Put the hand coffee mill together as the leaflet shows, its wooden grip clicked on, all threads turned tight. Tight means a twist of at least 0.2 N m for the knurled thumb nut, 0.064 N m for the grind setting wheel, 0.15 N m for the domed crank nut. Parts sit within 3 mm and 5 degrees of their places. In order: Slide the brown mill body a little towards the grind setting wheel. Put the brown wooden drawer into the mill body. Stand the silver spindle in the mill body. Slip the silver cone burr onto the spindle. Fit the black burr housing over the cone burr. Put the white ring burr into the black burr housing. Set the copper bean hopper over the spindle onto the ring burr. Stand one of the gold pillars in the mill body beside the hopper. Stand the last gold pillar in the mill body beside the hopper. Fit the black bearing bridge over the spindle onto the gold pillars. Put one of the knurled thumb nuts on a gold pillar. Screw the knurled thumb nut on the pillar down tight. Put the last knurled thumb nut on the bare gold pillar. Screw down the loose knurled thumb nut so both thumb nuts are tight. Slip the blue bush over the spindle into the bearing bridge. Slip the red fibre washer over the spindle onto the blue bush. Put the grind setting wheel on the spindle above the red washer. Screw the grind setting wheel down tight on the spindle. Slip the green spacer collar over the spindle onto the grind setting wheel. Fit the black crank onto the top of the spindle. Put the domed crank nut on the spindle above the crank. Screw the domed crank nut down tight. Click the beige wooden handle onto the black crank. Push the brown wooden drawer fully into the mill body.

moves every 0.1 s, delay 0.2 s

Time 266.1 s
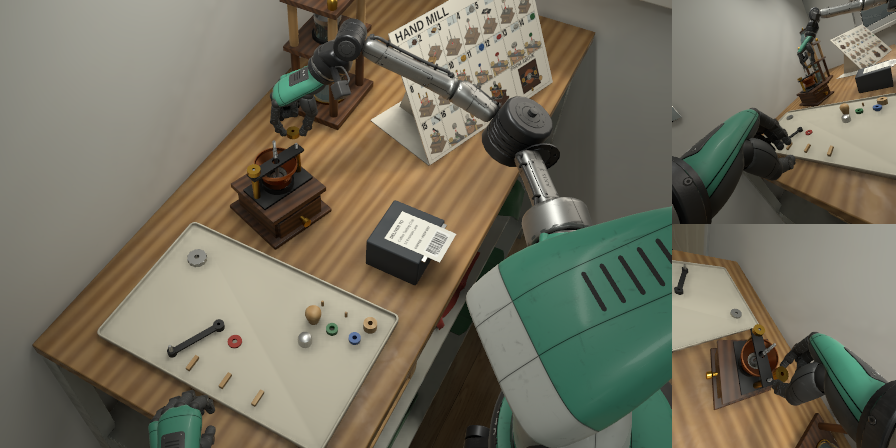C551 R477742502499600499400499497010t515530624i515566625m507545563r490543556l478542551e576720479 L447759364514584553521550416016t515468624i521438625m504438625r487437622l472435609e501755263

hold
hold
R501499499
R502500499
R503502499501500501500
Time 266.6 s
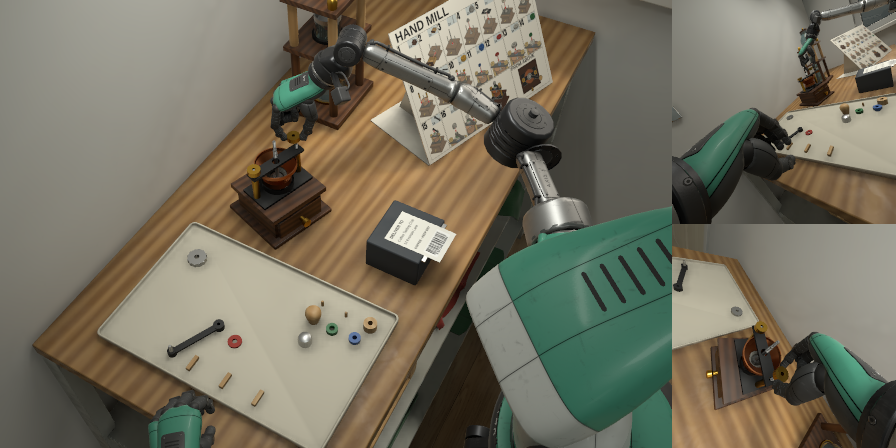C551 R477743501499600499400499497010t515530624i515566625m507545563r490543556l478542551e576720479 L447759364514584553521550416016t515468624i521438625m504438625r487437622l472435609e501755263

R503504499
R502505500
R501505500
R501505500
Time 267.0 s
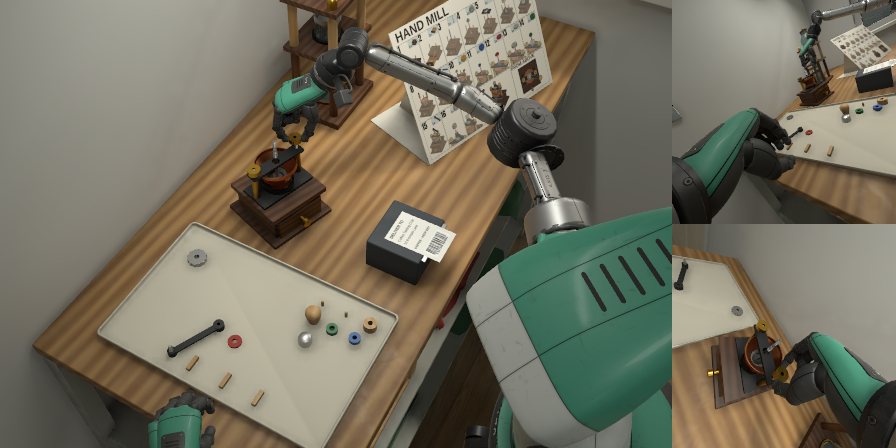C551 R478744501498600500400498497010t515530624i515566625m507545563r490543556l478542551e578721480 L447759364514584553521550416016t515468624i521438625m504438625r487437622l472435609e501755263

R500505499
R500505500
hold
hold
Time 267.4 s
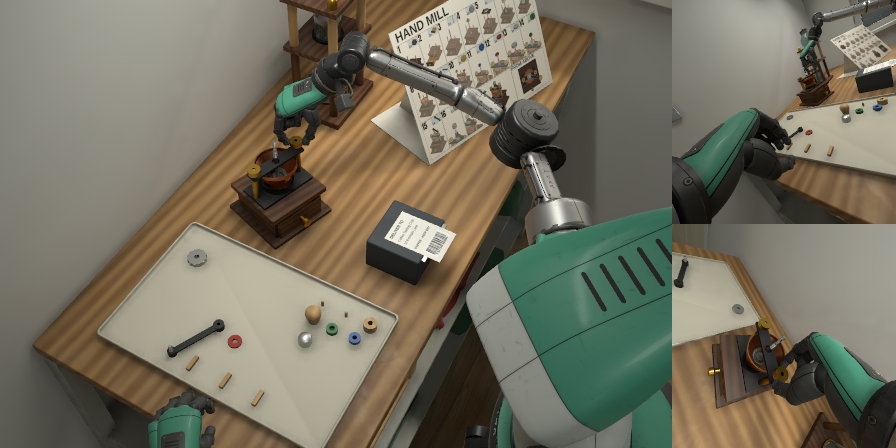C551 R478746501498600500400498497010t515530624i515566625m507545563r490543556l478542551e578722480 L447759364514584553521550416016t515468624i521438625m504438625r487437622l472435609e501755263

R500501500t500510497i502489497
hold
Rt501511497m500500501
Rt501500500i500500499m500500502r500499501l500500501
Rt500495500i500505500m500500503r500499502l500499502
Rt496496500i503504500r500499503
Rt490499500i510501501m500500502l501499502
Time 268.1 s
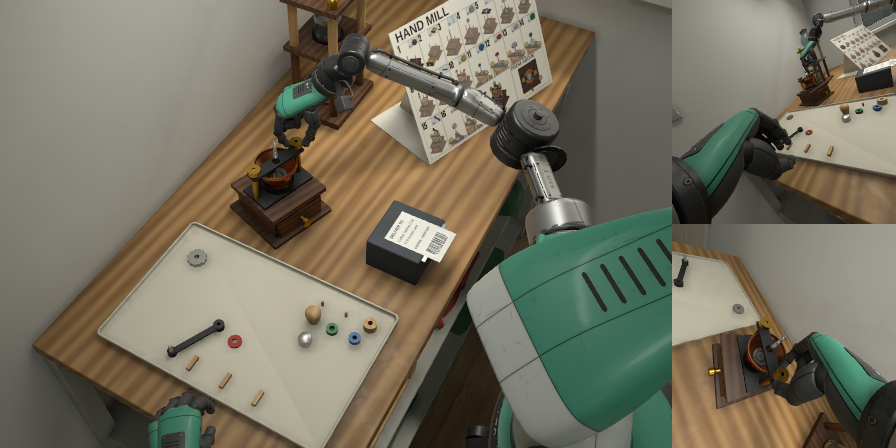C551 R478747501498600500400498497011t515529624i516567625m507545564r490542556l478542551e578722480 L447759364514584553521550416016t515468624i521438625m504438625r487437622l472435609e501755263

Rt485504500i513496500m500500502r500500502l501500502
Rt487507500i513493500
Rt494509500i506492500m500500502r500500501
Rt503511499i498490498r500500501l500500501
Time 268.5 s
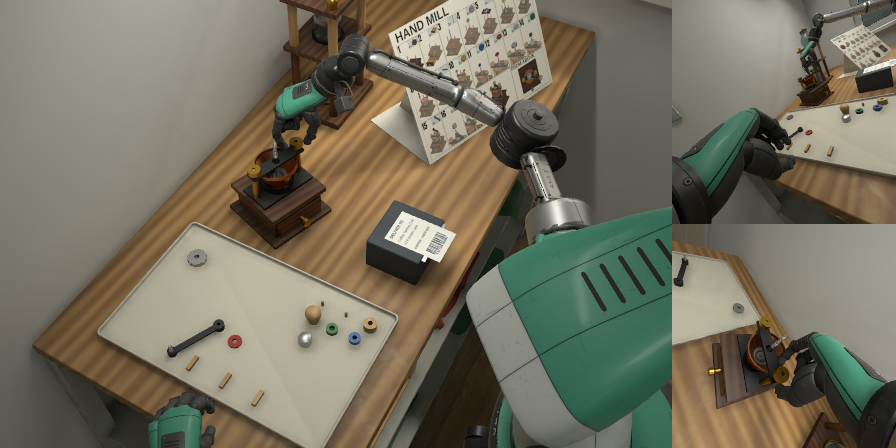C551 R478747501498600500400498497013t503528624i527567625m507545567r490541559l479541554e578722480 L447759364514584553521550416016t515468624i521438625m504438625r487437622l472435609e501755263

Rt509513499i493488497
Rt512509499r500500501
hold
Ri495493497m500500501
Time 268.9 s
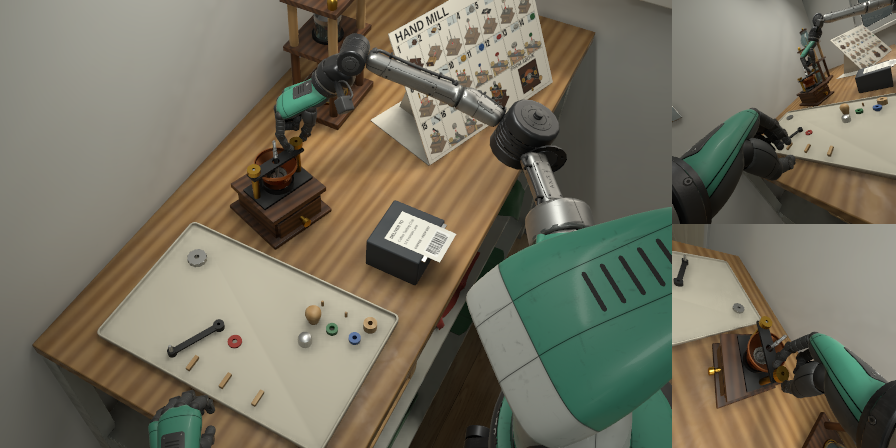C551 R478747501498600500400498497001t501536624i528559625m507545569r490542561l478541555e578722480 L447759364514584553521550416016t515468624i521438625m504438625r487437622l472435609e501755263

Rt511508498i494492497l500500501
Rt512508497i494492496
Rt513509496i494492496
Rt513511496i494491496r500500501
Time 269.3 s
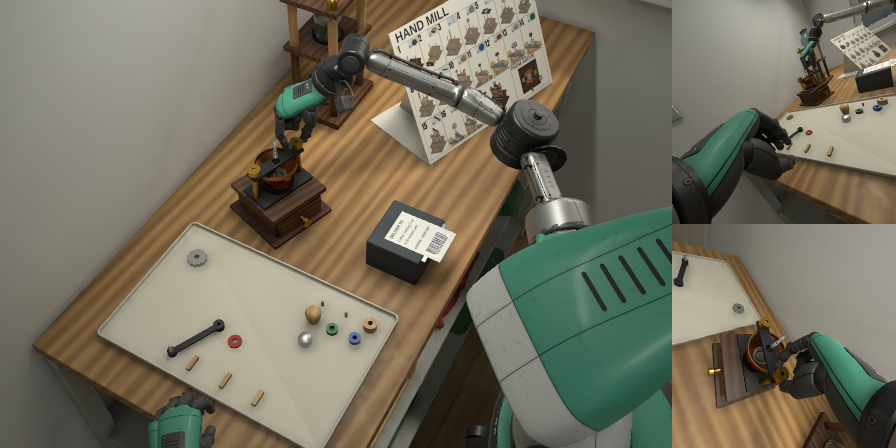C551 R478747501498600500400498497005t504534625i525562625m507545570r490542561l478541556e578722480 L447759364514584553521550416016t515468624i521438625m504438625r487437622l472435609e501755263

Rt512512496i495490497
Ri497489497l501500500
Rt505500500i497501501
Rt503498500i498503500
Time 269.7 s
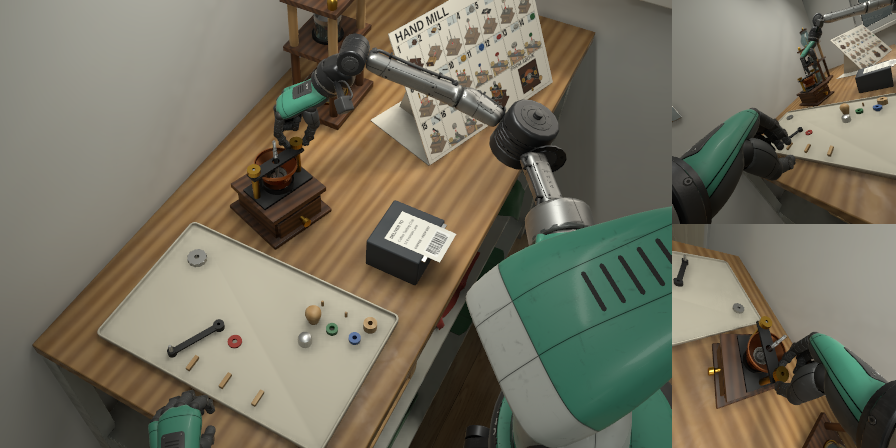C551 R478747501498600500400498497010t514530624i517566625m507545570r490542562l478541556e578722480 L447759364514584553521550416016t515468624i521438625m504438625r487437622l472435609e501755263

Rt502496500i498505500
Rt499497499i501503499
Rt492498500i507501500
Rt486503500i513497500
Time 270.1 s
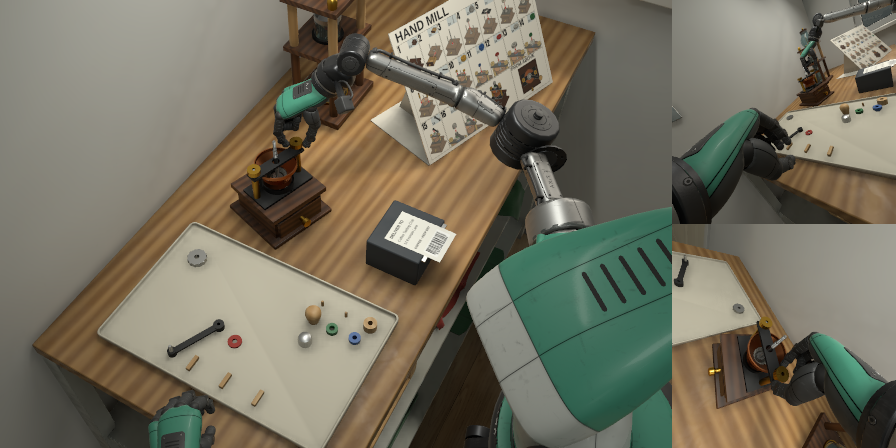C551 R478747501498600500400498497015t517527624i514570625m507545570r490542562l479541556e578722480 L447759364514584553521550416016t515468624i521438625m504438625r487437622l472435609e501755263

Rt484507500i515494500
Rt490508500i510492500
Rt499510500i502491499
Rt507512499i495488498
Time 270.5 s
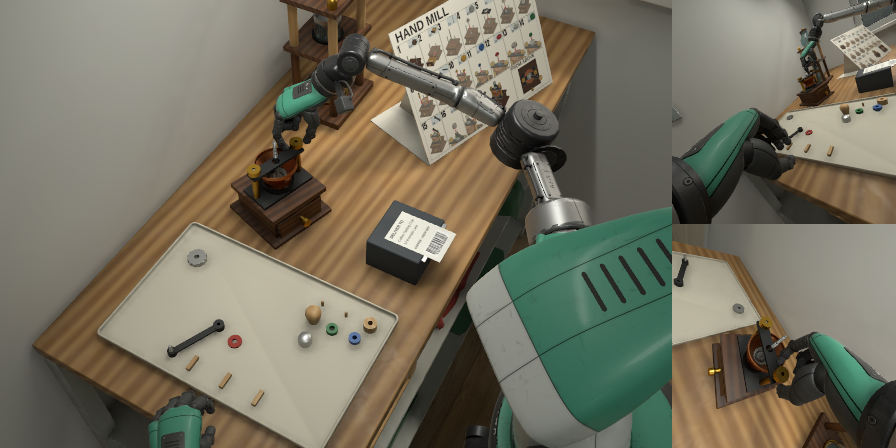C551 R478747501498600500400498497010t501530624i530566625m507545570r490542562l479541556e578722480 L447759364514584553521550416016t515468624i521438625m504438625r487437622l472435609e501755263

Rt510513498i493487496
Rt511508499i495492498
Ri495493497
Rt511507498i494493497
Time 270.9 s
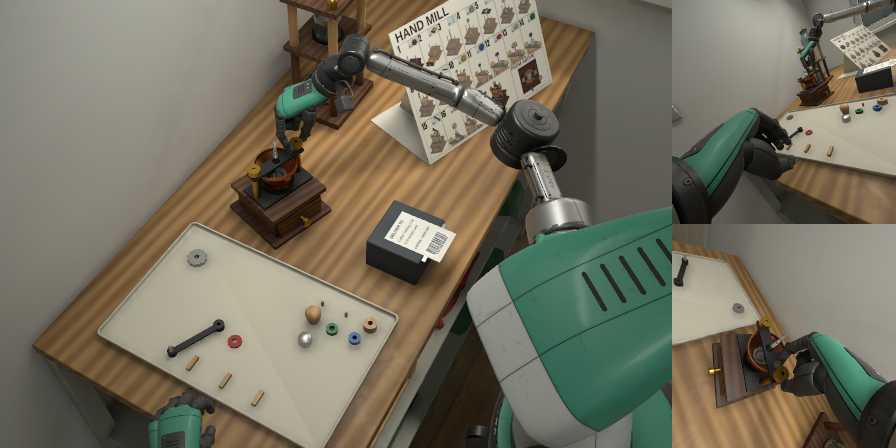C551 R478747501498600500400498497000t501537624i529559625m507545570r490542562l479541556e578722480 L447759364514584553521550416016t515468624i521438625m504438625r487437622l472435609e501755263

Rt512508497i494493496
Rt512509496i493492496
Rt513511496i494491496
Rt512512496i494490497
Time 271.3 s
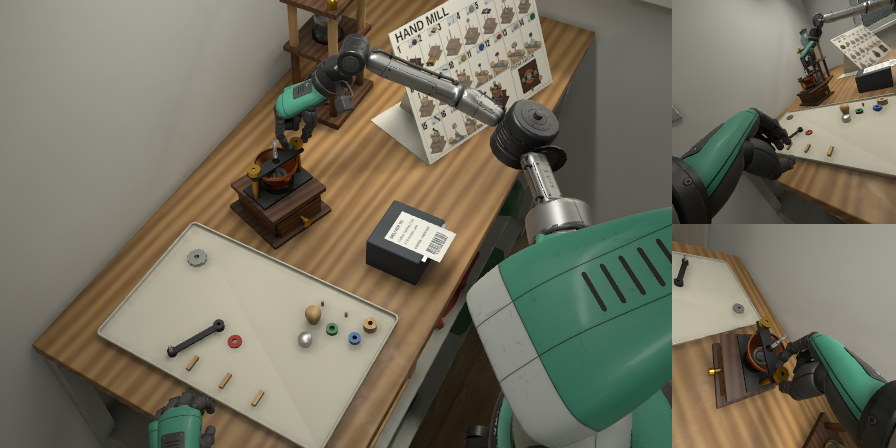C551 R478747501498600500400498497006t506533624i524562625m507545570r490542562l479541556e578722480 L447759364514584553521550416016t515468624i521438625m504438625r487437622l472435609e501755263

Rt510513496i496489497
Rt508514496
Rt503499500i498502500
Rt502496500i499505500
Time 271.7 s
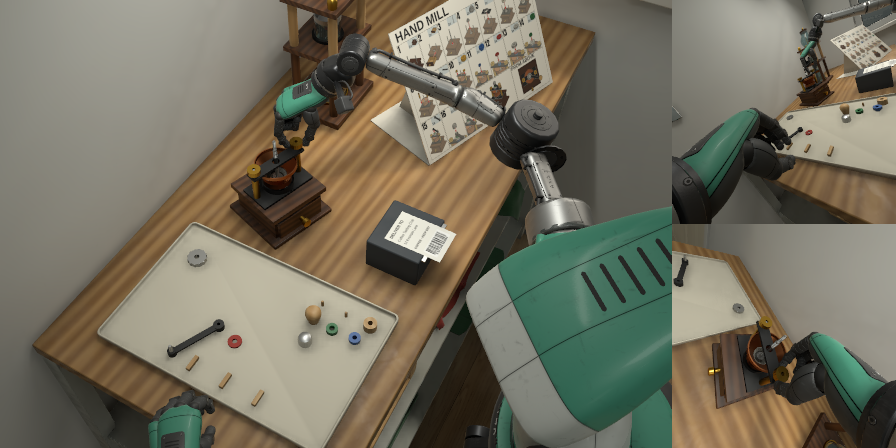C551 R478747501498600500400498497010t515530624i515566625m507545570r490542562l479541556e578722480 L447759364514584553521550416016t515468624i521438625m504438625r487437622l472435609e501755263

Rt501496500
Rt495497500i504503500
Rt488501500i511499500
Rt484505500i515495500
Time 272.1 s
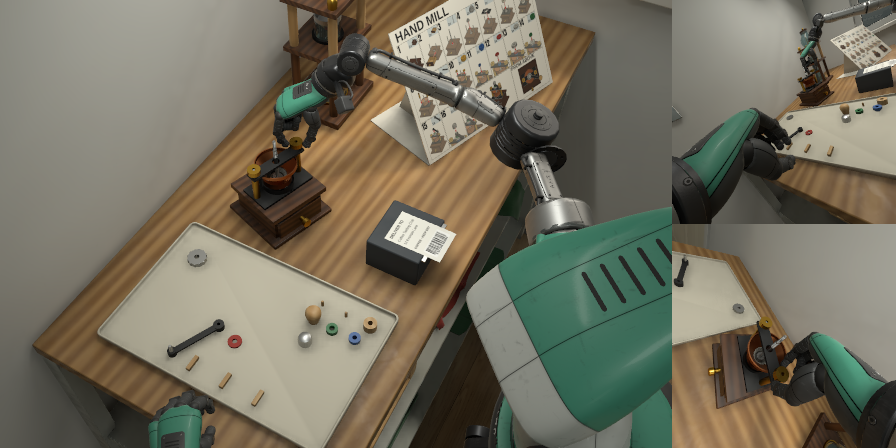C551 R478747501498600500400498497016t516527624i515570625m507545570r490542562l479541556e578722480 L447759364514584553521550416016t515468624i521438625m504438625r487437622l472435609e501755263

Rt486508500i513493500
Rt495509499i505492499
Rt504512499i497489498
Rt510513498i493487497
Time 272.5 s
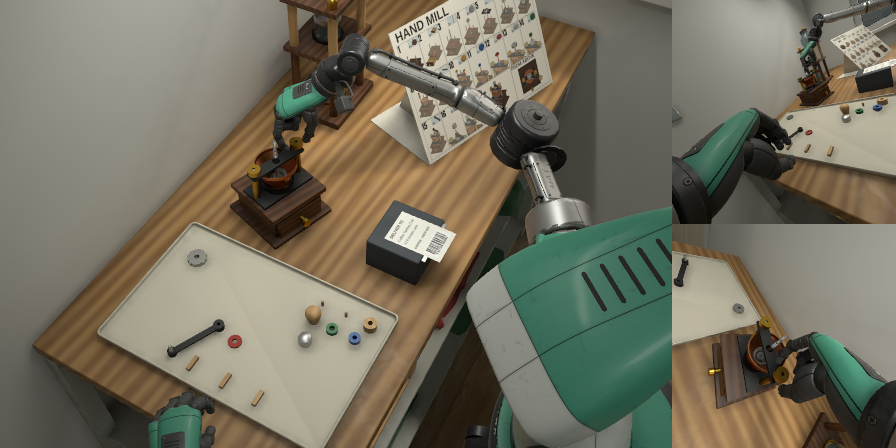C551 R478747501498600500400498497008t499531625i531565626m507545570r490542562l479541556e578722480 L447759364514584553521550416016t515468624i521438625m504438625r487437622l472435609e501755263

R500500500t511508499i494491497
Rt511507499
Rt511507499i495493497
Rt512508498i495493497
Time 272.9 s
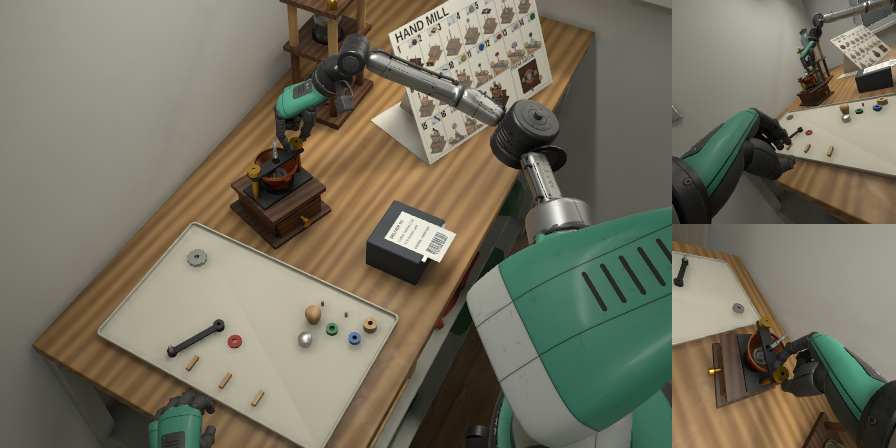C551 R478747501498600500400498497002t502535624i527560625m507545570r490542562l479541556e578722480 L447759364514584553521550416016t515468624i521438625m504438625r487437622l472435609e501755263

Rt512509497i494492497
Rt513510496i494492496
Rt512511496i494491496
Rt511512496i495490497
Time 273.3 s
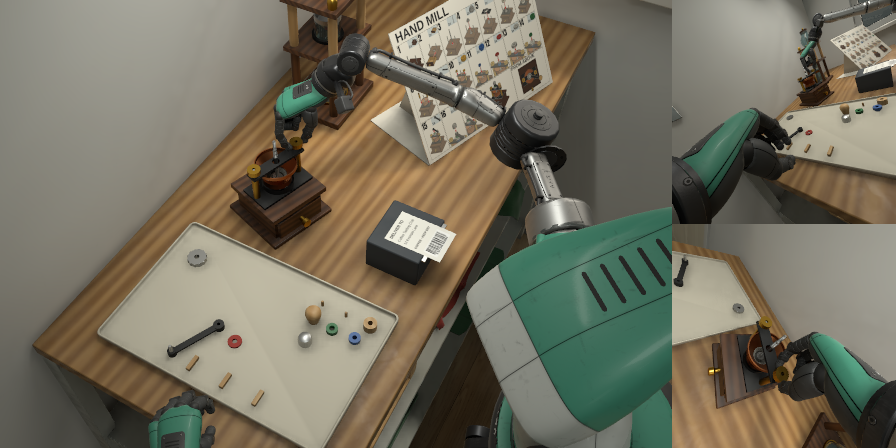C551 R478747501498600500400498497007t508532624i522563625m507545570r490542562l479541556e578722480 L447759364514584553521550416016t515468624i521438625m504438625r487437622l472435609e501755263

Rt509513496
Rt504500500i497501501
Rt503497500i499504500
Rt502496500i499505500
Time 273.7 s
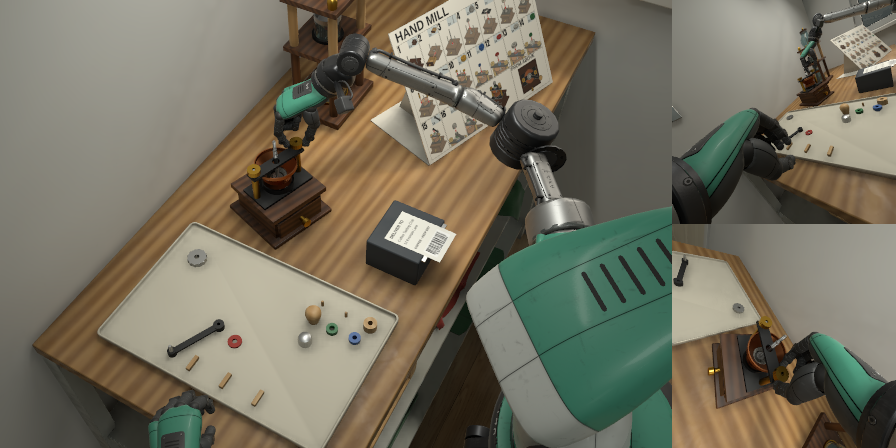C551 R478747501498600500400498497010t515530624i515566626m507545570r490542562l479541556e578722480 L447759364514584553521550416016t515468624i521438625m504438625r487437622l472435609e501755263

Rt498497499i501503499
Rt491499500i508501500
Rt485504500i514496500
Rt485507500i515493500
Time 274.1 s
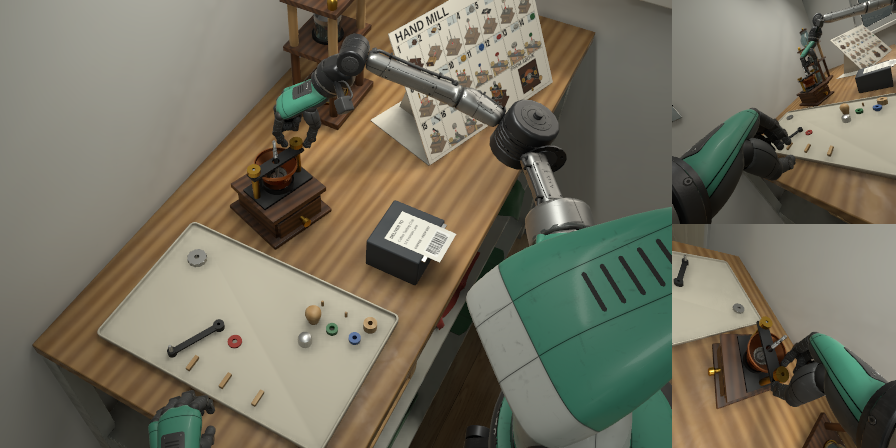C551 R478747501498600500400498497016t513526624i517570625m507545570r490542562l479541556e578722480 L447759364514584553521550416016t515468624i521438625m504438625r487437622l472435609e501755263

Rt491509500i508492500
Rt501510499i500490498
Rt508512499i494488497
Rt510512498i493488496
